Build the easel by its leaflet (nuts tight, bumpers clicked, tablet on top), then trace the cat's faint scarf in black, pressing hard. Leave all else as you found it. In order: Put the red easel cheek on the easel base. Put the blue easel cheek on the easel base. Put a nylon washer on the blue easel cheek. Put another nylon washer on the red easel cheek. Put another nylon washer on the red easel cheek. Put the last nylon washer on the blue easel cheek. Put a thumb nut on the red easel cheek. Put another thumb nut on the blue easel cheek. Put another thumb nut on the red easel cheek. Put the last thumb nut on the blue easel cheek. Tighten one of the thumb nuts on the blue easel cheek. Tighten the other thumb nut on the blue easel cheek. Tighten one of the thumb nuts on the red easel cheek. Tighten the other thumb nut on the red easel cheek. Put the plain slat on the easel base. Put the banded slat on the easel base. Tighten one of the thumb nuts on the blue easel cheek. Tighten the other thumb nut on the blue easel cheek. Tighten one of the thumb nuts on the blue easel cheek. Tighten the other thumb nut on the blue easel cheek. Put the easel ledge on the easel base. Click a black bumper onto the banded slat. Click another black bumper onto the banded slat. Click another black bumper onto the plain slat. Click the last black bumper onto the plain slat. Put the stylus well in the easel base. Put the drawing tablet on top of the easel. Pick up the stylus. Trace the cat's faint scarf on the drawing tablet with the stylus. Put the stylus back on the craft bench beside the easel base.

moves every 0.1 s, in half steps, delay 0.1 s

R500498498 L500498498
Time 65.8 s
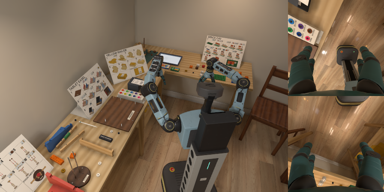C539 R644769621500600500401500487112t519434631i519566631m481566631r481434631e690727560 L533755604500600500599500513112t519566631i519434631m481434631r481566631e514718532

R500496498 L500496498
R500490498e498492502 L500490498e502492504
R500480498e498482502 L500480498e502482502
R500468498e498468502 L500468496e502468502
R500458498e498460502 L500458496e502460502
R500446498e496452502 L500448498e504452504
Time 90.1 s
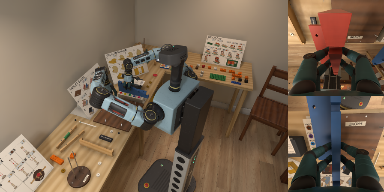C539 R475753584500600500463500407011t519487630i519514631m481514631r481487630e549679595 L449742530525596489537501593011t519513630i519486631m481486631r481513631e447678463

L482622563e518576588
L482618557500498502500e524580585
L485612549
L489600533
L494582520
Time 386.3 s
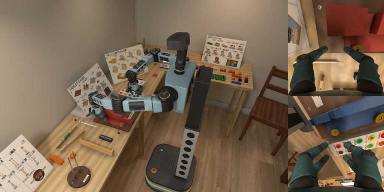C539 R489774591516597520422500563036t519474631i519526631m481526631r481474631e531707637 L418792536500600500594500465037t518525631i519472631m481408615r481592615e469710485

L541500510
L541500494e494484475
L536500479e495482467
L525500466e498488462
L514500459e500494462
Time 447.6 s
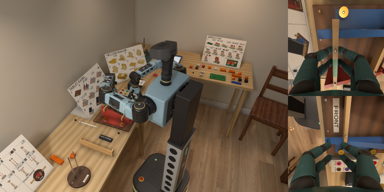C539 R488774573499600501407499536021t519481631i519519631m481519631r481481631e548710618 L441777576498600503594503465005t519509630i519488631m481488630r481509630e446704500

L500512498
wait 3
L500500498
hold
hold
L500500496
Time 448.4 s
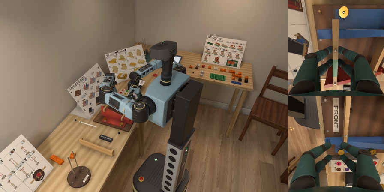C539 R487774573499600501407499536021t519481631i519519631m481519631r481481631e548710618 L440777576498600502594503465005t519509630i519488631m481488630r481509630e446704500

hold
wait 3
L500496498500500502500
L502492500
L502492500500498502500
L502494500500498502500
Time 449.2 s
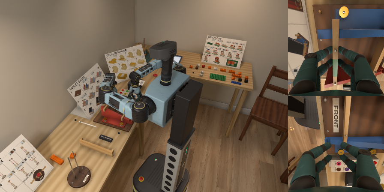C539 R487774573499600501407499536021t519481631i519519631m481519631r481481631e548710618 L440777576497600502594503465005t519509630i519488631m481488630r481509630e446704500

L500498498
L500502498
L498502496
L499502494
L497502492
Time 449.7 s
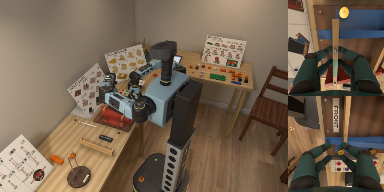C539 R487774573499600501407499536021t519481631i519519631m481519631r481481631e548710618 L441777576497600502594504465005t519509630i519488631m481488630r481509630e446704500

L497502490
L499502494
L498504496
L500508496
L500512496
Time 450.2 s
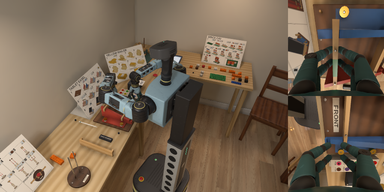C539 R488774573499600501407499536021t519481631i519519631m481519631r481481631e548710618 L440777576496600502594504465005t519509630i519488631m481488630r481509630e446704500

hold
L500500498
L498498496
hold
L498500496
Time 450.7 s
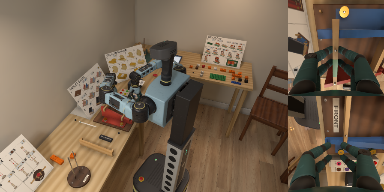C539 R487774573499600501407499536021t519481631i519519631m481519631r481481631e548710618 L440777576497600502594504465005t519509630i519488631m481488630r481509630e446704500

hold
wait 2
L500504496
L500508496
L500510496
L498512496
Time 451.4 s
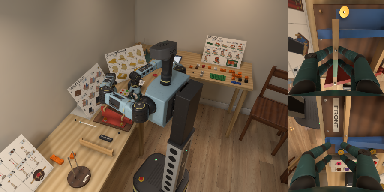C539 R488774573499600501407499536021t519481631i519519631m481519631r481481631e548710618 L441777576496600502594504465005t519509630i519488631m481488630r481509630e446704500

hold
hold
L500512496
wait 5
L499512494
hold
hold
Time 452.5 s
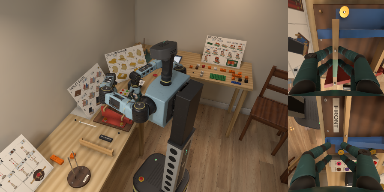C539 R488774573499600501407499536021t519481631i519519631m481519631r481481631e548710618 L440777576496600502594504465005t519509630i519488631m481488630r481509630e446705500

hold
hold
hold
L499512492
hold
L497512490
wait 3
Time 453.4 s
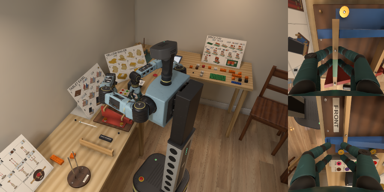C539 R488774573499600501407499536021t519481631i519519631m481519631r481481631e548710618 L440777576496600503594504465005t519509630i519488631m481488630r481509630e446705499

hold
L497512490
hold
L497512488
hold
hold
L495512487
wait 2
L495512485
L496512483
hold
L494512481
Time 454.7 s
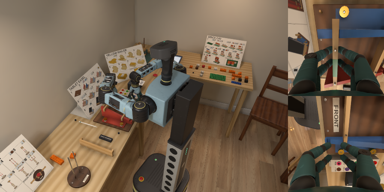C539 R488774573499600501407499536021t519481631i519519631m481519631r481481631e548710618 L440777576496600503594505465005t519509630i519488631m481488630r481509630e445704499

hold
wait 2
L494512481
L494512479
L492512477
hold
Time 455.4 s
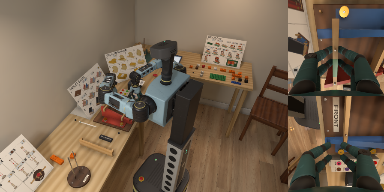C539 R488774573499600501407499536021t519481631i519519631m481519631r481481631e548710618 L441777576496600503594505465005t519509630i519488631m481488630r481509630e445704498

hold
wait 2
L492512475
L490512475
L491512473
hold
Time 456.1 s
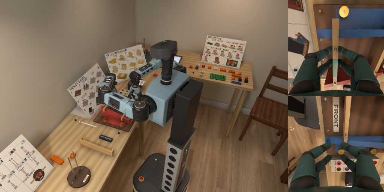C539 R488774574499600501407499536021t519481631i519519631m481519631r481481631e548710618 L440777576496600503594505465005t519509630i519488631m481488630r481509630e444704498

hold
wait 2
L489510471
L489508469
L489506469
hold
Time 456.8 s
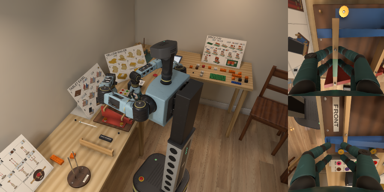C539 R488774574499600501407499536021t519481631i519519631m481519631r481481631e547710618 L441777575496600503594505465005t519509630i519488631m481488630r481509630e444704497

L489508469
L489510469
L489512469
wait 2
L489510471
L489508471
L489506471
hold
L489510471
L489512471
hold
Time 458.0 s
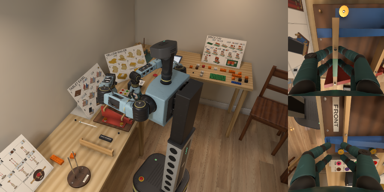C539 R488774574499600501407499536021t519481631i519519631m481519631r481481631e547710618 L440777575497600504594504465005t520509630i519488631m481488630r481509630e443704497

L489514471
hold
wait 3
L492514477
L495512485
L499508494
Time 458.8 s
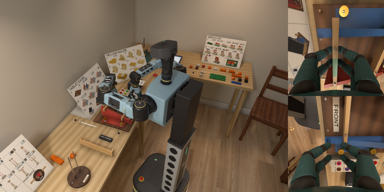C539 R488774574499600501407499536021t519481631i519519631m481519631r481481631e547710618 L440777575496600503594505465005t520509630i519488631m481488630r481509630e444704497

L500506500
L500500500
L500494498
L498478498
L500460498
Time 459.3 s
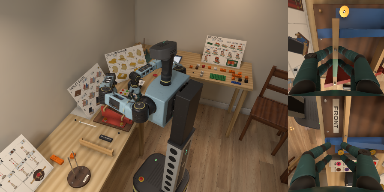C539 R487774573499600501407499535021t519481631i519519631m481519631r481481631e548710618 L440776576497600502594504466005t519509630i519488631m481488630r481509630e446705499

L500442498
L500436498
L502452498e500474504
hold
hold
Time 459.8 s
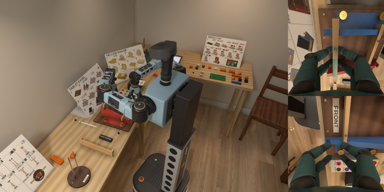C539 R487774573499600501407499536021t519481631i519519631m481519631r481481631e548710618 L440766576496600502594504466005t519509630i519488631m481488630r481509630e445699499

hold
L500498498
hold
R503498510506512497500t500494500i500506500m500506500r500494500 L497494486
R507498535515530493500 L494486463
R509500557523552486500 L485482430
R510504567528564481500 L476484399
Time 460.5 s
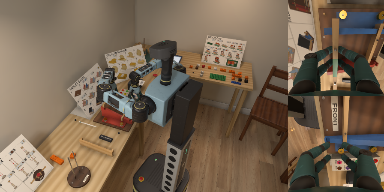C539 R488774577502600505410499545031t519476631i519523631m481523631r481477631e548709618 L440765573496600502594504466005t519509630i519488631m481488630r481509630e442698494

R510516563526564478500 L470490376e444484390
R509534555522550482500 L467496366e452482379
R506538539515534487500 L468498370
R506528521 L473498383
L481500410
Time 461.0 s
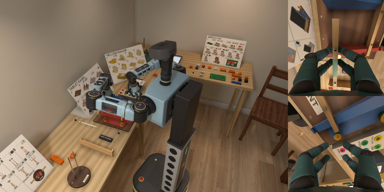C539 R490779589519597517433500574033t519475631i519525631m481525631r481475631e545711617 L433763549496600503594505466005t519509630i519488631m481488630r481509630e432694469

L489500447
R502500500
hold
hold
L502498498498500500500
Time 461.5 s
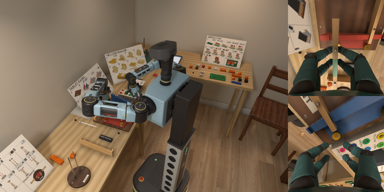C539 R490780589519597517434500575033t519475631i519525631m481525631r481475631e545712617 L431763540496600503594504466005t519509630i519488631m481488630r481509630e431694463

hold
hold
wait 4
L502500500
hold
hold
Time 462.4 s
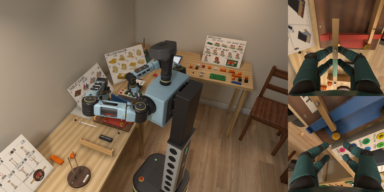C539 R490780590519597517434500575033t519475631i519525631m481525631r481475631e545712617 L431764540497600502594504466005t519509630i519488631m481488630r481509630e431694463

hold
R502514500
R502528500
R502542498
R502544498
R502540498
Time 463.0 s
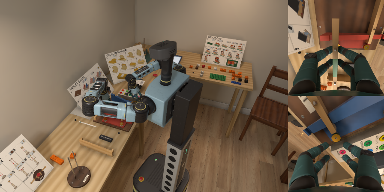C539 R490784590520597517434500575033t519475631i519525631m481525631r481475631e545713617 L431764540497600502594504466005t519509630i519488631m481488630r481509630e431694463

R504534498
R502524500
R502516500
hold
hold
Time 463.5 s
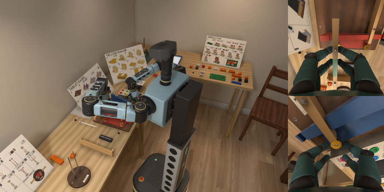C539 R490791590520597517434500575033t519475631i519525631m481525631r481475631e544716616 L431764540497600502594504466005t519509630i519488631m481488630r481509630e431694463

R500500498
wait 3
Rt500504500i500495500m500495500r500505500
R502498498500498500500
Rt500504500i500495500m500495500r500505500
R502498498500496500500t500504500i500495500m500495500r500505500
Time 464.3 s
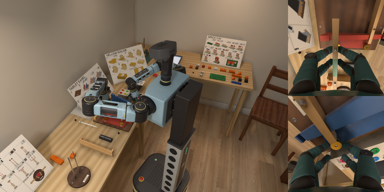C539 R490791590519597517434500575027t519479631i519521631m481521631r481479631e544716616 L431764540497600502594504466005t519509630i519488631m481488630r481509630e431694463

Rt500504501i500500499m500495500r500505500
R502500500500496500500t500502501m500495500r500505500
Rt500499500m500495500r500505500
R500500500500496500500m500495500r500505500
Ri500501500m500495500r500505500
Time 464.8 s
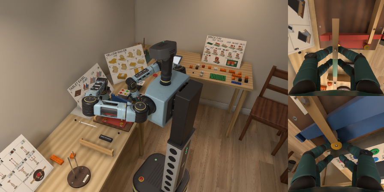C539 R490791590519597518432500573026t519480632i519522631m481514631r481486631e544716616 L431764540497600502594504466005t519509630i519488631m481488630r481509630e431694463

Rm500495500r500505500
R502498498500498500500m500495500r500505500
R502498498500494500500m500495500r500505500
R500498500500482500500t500501500e496490502
R498500502500468500500t500513495i500483494m500484491r500516491
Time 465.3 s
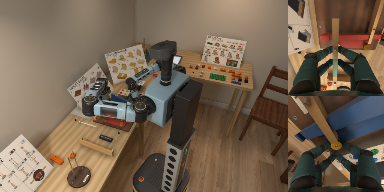C539 R490791590519597518431500572027t519480631i519523631m481508631r481492631e544716616 L431764540497600502594504466005t519509630i519488631m481488630r481509630e431694463

R498500502500458500500t500505500i500496501m500497500r500503500
R498498504500452500500t500502500i500497500m500494498r500506498
R496498502500452500500t500514495i500479492m500478488r500522488
R496500502500452500500t500525487i500463479m500464472r500536472
R496500502500452500500t500529483i500458472m500460465r500540465
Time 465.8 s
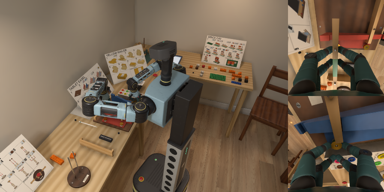C539 R489791591512597523411500546021t519483631i519520631m481505631r481495631e544714616 L431764540497600502594504466005t519509630i519488631m481488630r481509630e431695463

R496498502500450500500i500458472m500460465r500540465
R494498499500450500500
R496498504500452500500t499527485
R496498504500452500500e506486505
R495498506500454500500
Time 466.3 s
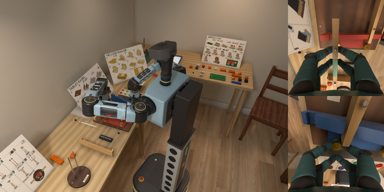C539 R488791590504597526401500516018t520485629i519519631m481505631r481495631e546713617 L431764539497600502594504466005t519509630i519488631m481488630r481509630e431695463

R496498504500466500500
R498498502
hold
hold
hold
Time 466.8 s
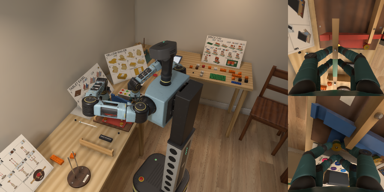C539 R487791590499597526400500494018t520485629i519519630m481505631r481495631e547712618 L431764539497600502594504466005t519509630i519488631m481488630r481509630e431695463

R502500500500500500500
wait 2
Rt498526486i501459472
Ri501459472
R501498506t499517492i501471485m500471480r500529480 L502498500
R501498510502504500500t501504499i500493498m500493497r500507497
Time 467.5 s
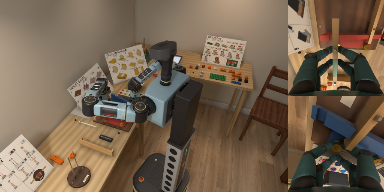C539 R487791589499597525400500493017t519485629i519518630m481505631r481495631e546712618 L431764540497600502594504466005t519509630i519488631m481488630r481509630e431695463

R501498510502506500500t501499500i500501500m500503500r500497500
R501498510502508500500t501497500i500503500m500505500r500495500
R501498508502508502500t500494500i500506500m500510500r500490500
R502500504500508502500t499489501i500510500m500518500r500482500
R502498500500508500500t499489501
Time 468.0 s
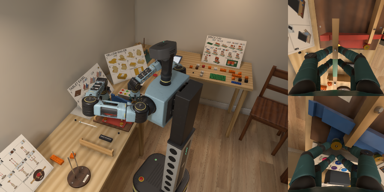C539 R487791591499597526400500498032t520477630i519525631m481515631r481485631e547712618 L431764540497600502594504466005t519509630i519488631m481488630r481509630e431695464

Rt499496501i500502501
R504498496500512500500t499502501i500496501r500494500
R506500497500532500500r500498500
R508500497500552500500
R510500497500566500500t500501500m500499500r500501500
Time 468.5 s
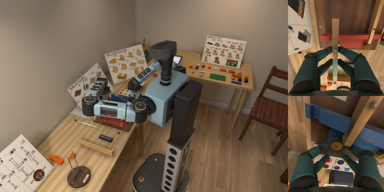C539 R488791591504597525401500514034t518475631i519525631m481526631r481475631e546713617 L431764540497600502594504466005t519509630i519488631m481488630r481509630e431694463

R510500497502570500500
R511498495502570500500e488506495
R509498495502570500500 Li499541468m499539470r499462469
R509498495500570500500
R507500493500564500500
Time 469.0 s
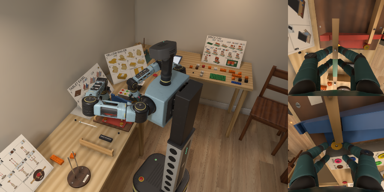C539 R490791590516596521421500561033t518475631i519525631m481525631r481475631e544715616 L431764540497600502594504466005t519509630i519488631m481488630r481509630e431695463

R507500495500544500500
hold
hold
hold
R502500500500498500500t500503500i500497500m500497500r500503500
Rt500506500i500494500m500495500r500505500
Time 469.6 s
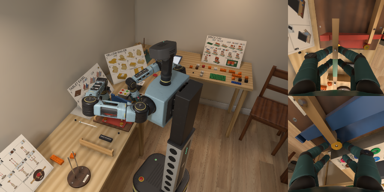C539 R490791590520596517434500575033t518475631i519525631m481524631r481475631e544716616 L431764540497600502594504466005t519509630i519488631m481488630r481509630e431695463

R502500500500496500500m500495500r500505500 Lt500473483i499541468m499539470r499462469
Rt500506500i500494500m500495500r500505500 Li499541468m499539470r499462469
Rt500506500i500500499m500495500r500505500 Li499541468m499539470r499462469
R502498498500496500500t500501500i500500499m500495500r500505500 Li499541468m499539470r499462469
R500498498m500495500r500505500 Li499541468m499539470r499462469
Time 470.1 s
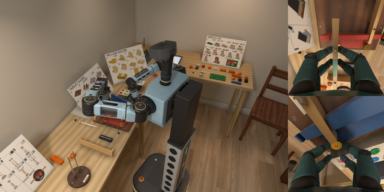C539 R490791590520596518433500574024t518482632i519522632m481517631r481483631e544716616 L431764540497600502594504466005t519509630i519488631m481488630r481509630e431695463

Rm500495500r500505500 Li499541468m499539470r499462469
R500500498500498502500m500495500r500505500 Li499541468m499539470r499462469
R502498498500498502500m500495500r500505500 Li499541468m499539470r499462469
R502498498500496500500m500495500r500505500 Li499541468m499539470r499462469
R500498500500494500500m500495500r500505500 Li499541468m499539470r499462469
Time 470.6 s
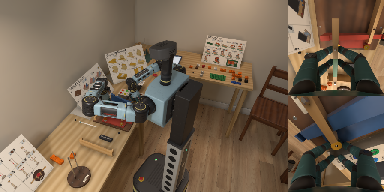C539 R490791590519597518431500573025t518481632i519522631m481510631r481490631e544716616 L431764540497600502594504466005t519509630i519488631m481488630r481509630e431695463

R500500500500482500500i500499500m500495500r500505500 Li499541468m499539470r499462469
R498500502500468500500t500508497i500490497m500492496r500508496 Li499541468m499539470r499462469
R498500502500456500500t500519491i500473488m500477485r500523485 Li499541468m499539470r499462469
R496498502500452500500t500528485i500459476m500465471r500535471 Li499541468m499539470r499462469
R496498502500452500500t500529483i500457472m500463468r500537468 Li499541468m499539470r499462469
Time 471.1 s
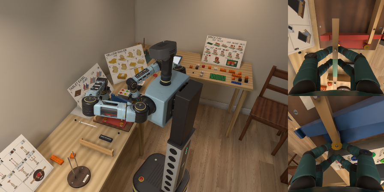C539 R490791590515597521419500558020t519484630i519520631m481505630r481495630e544715616 L431764540497600502594504466005t519509630i519488631m481488630r481509630e431695463

R496498502500452500500t500528484m500464469r500536469 Li499541468m499539470r499462469
R494498501500452500500e502486504 Li499541468m499539470r499462469
R494498499500450500500t499527485 Li499541468m499539470r499462469
R494498499500450500500 Li499541468m499539470r499462469
R494498499500450500500 Li499541468m499539470r499462469
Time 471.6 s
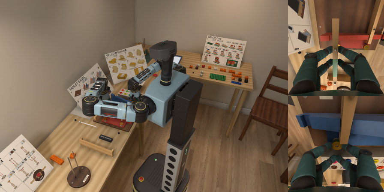C539 R489791591508596525405500530019t520485630i519520631m481505630r481495630e545714617 L431764540497600502594504466005t519509630i519488631m481488630r481509630e431695463

R494498497500452500500 Li499541468m499539470r499462469
R494498497500454500500 Li499541468m499539470r499462469
R496498496500468500500 Li499541468m499539470r499462469
R498498496498482500500 Li499541468m499539470r499462469
Li499541468m499539470r499462469
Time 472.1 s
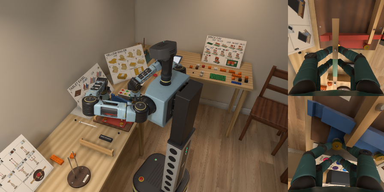C539 R487791591499596526400500496019t519485630i519520631m481505630r481495630e547712618 L431764540497600502594504466005t519509630i519488631m481488630r481509630e431695463

Li499541468m499539470r499462469
R500498496500500500500 Li499541468m499539470r499462469
Li499541468m499539470r499462469
Rt500514494i500475489m500479487r500521487 Li499541468m499539470r499462469
R500498496500502500500t500499500i500499500m500499500r500499500 Li499541468m499539470r499462469
R500498496500504500500t500498500i500502500m500502500r500498500 Li499541468m499539470r499462469
R502498496500506500500t500497500i500504500m500504500r500496500 Li499541468m499539470r499462469
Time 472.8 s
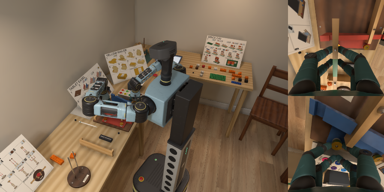C539 R487791591499597526400500495023t519482630i519522631m481506630r481493630e547712618 L431764540497600502594504466005t519509630i519488631m481488630r481509630e431695463

R502498498500508500500t500492500i500509500m500514500r500487500 Li499541468m499539470r499462469
Rt500490501i500509500m500516501r500485501 Li499541468m499539470r499462469
R502498500500506500500t500494501i500503500r500487501 Li499541468m499539470r499462469
R502498498500506500500t500500501i500497500m500508500r500492500 Li499541468m499539470r499462469
R504500498500518500500m500504500r500496500 Li499541468m499539470r499462469
